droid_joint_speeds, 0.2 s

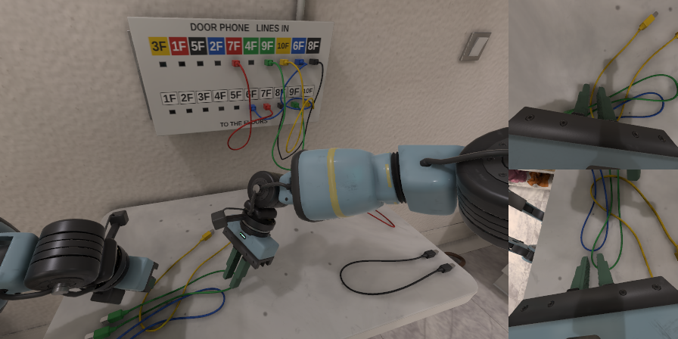R joints 140 4 -125 75 -31 58 -88, 507 59 780, -32 37 -87, 75 66 0, 15. L joints 124 59 -99 129 -117 74 70, 491 241 778, 38 -3 -92, -8 -100 1, 15. Torso joints 282. Base. Head 2 31. Camera 241 3 1206, 86 3 -51, 3 -100 0

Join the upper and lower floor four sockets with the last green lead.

[-0.14, -0.03, -0.04, -0.01, -0.10, -0.06, -0.07, 0.86, -0.19, -0.03, -0.07, -0.01, -0.24, -0.09, 0.09, 0.86, 0.000, 0.000, 0.000, 0.00, 0.00, 0.00]
